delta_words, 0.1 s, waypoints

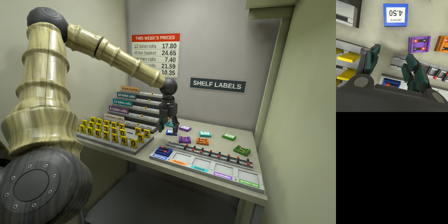R 16 333 746, 4 99 10, 92 0 -40, 66. Camera 1249, 1 30 95, 100 -4 0

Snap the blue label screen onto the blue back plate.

R right 3 away 15 cw 10
